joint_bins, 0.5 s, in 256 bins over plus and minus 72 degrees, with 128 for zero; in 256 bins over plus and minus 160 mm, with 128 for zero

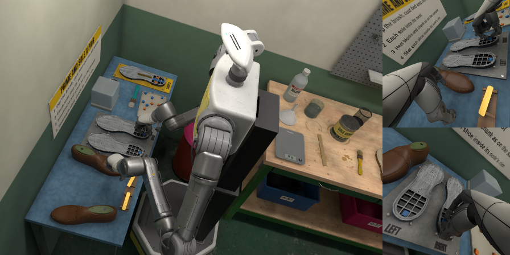R joints -9 20 -55 123 -22 -90 61, 341 -112 51, -14 0 -99, 98 -15 -14, 0, tips 18 39 122, 19 63 124, 7 47 72, -11 45 64. L joints -3 44 -44 134 17 -63 19, 393 173 103, -1 0 -100, -77 64 1, 45, tips 12 -9 132, 16 -93 134, 7 -47 80, -11 -43 71. Torso joints 891. Base. Camera 231 931 1439, -6 -64 -76, -95 -18 24

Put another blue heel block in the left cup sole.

138 108 120 109 127 122 130 0 128 128 128 128 128 128 128 128 128 128 128 128 128 128 128 128 128 128 128 110 128 128 128 128 128 128 128 128 128 128 128 128 128 128 128 128
